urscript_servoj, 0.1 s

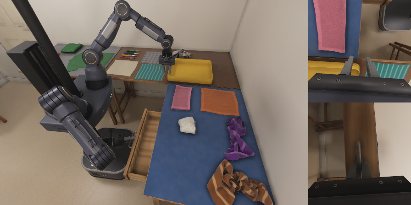R joints 43 109 -10 104 -61 -105 -131, 350 -137 718, 94 33 -7, 7 1 100, 10. L joints 14 40 9 82 -30 59 -86, 539 296 967, -1 0 -100, -100 9 1, 33. Torso joints 577. Base. Camera 597 -612 1589, -13 68 -72, 99 13 -5
servoj([0.7473, 1.8944, -0.1734, 1.8093, -1.0575, -1.8333, -2.2931]) # right
rq_move(232) # right
servoj([0.2386, 0.7037, 0.1553, 1.4336, -0.5293, 1.0340, -1.4975]) # left
rq_move(178) # left
set_torso([0.577])
set_base([0.000, 0.000, 0.0000])

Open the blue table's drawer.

servoj([0.7609, 1.9180, -0.2040, 1.8248, -1.0760, -1.8614, -2.3286]) # right
rq_move(253) # right
